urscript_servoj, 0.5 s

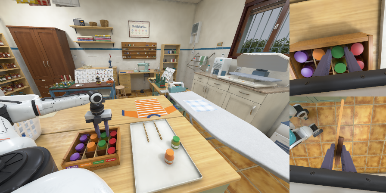R joints 147 64 -119 118 121 -101 4, 339 -300 296, 0 -1 -100, 73 -69 0, 19. L joints 87 110 -93 109 89 -84 56, 263 563 79, 0 0 -100, 84 -55 0, 38. Torso joints 390. Base. Head 46 25. Camera 135 66 543, 63 65 -42, 72 -70 0
servoj([2.5735, 1.1216, -2.0684, 2.0516, 2.1193, -1.7703, 0.0631]) # right
rq_move(217) # right
servoj([1.5151, 1.9117, -1.6197, 1.9007, 1.5552, -1.4694, 0.9822]) # left
rq_move(178) # left
set_torso([0.390])
set_base([0.000, 0.000, 0.0000])
set_head([0.7977, 0.4295])

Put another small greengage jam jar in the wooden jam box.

servoj([2.5739, 1.1208, -2.0679, 2.0509, 2.1202, -1.7709, 0.0632]) # right
rq_move(255) # right
servoj([1.5114, 1.9109, -1.6238, 1.8999, 1.5535, -1.4605, 0.9903]) # left
rq_move(148) # left
set_head([0.7952, 0.4303])
